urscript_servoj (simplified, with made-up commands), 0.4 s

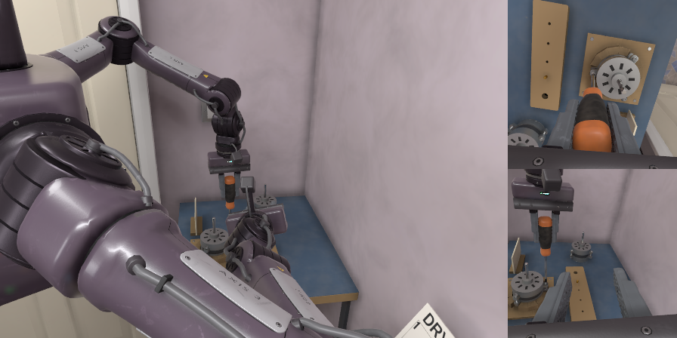R joints 53 64 -94 130 15 -19 -138, 464 -19 295, 66 71 -27, 75 -60 26, 44. L joints 111 34 -129 94 -62 14 -146, 523 208 217, 2 0 -100, -92 40 -2, 29. Torso joints 920. Base. Camera 48 -554 707, 54 73 -42, 81 -59 1
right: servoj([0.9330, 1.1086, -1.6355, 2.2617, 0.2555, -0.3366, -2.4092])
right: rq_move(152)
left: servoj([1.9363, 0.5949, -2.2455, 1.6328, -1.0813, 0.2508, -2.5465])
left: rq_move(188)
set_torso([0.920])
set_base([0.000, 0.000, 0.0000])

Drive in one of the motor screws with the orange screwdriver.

right: servoj([0.9323, 1.1095, -1.6360, 2.2634, 0.2569, -0.3370, -2.4109])
left: servoj([1.8497, 0.6344, -2.0962, 1.6024, -1.2082, 0.1928, -1.7624])
left: rq_move(254)
set_base([0.000, 0.000, 0.0001])
